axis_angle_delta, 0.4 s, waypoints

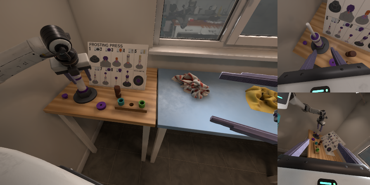R 417 -119 293, 20 97 -15, 90 -12 43, 128. L 466 456 176, 35 35 -87, 70 -71 0, 62. Base. Camera 148 28 499, 69 25 -68, 34 -94 0

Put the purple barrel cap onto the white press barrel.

right position: 0.1 0.1 0.0
left position: -1.0 -5.4 -8.5; rotation: -0.71 0.70 0.00 20.4; gripper: 7.6
base: 0.0 0.0 0.0
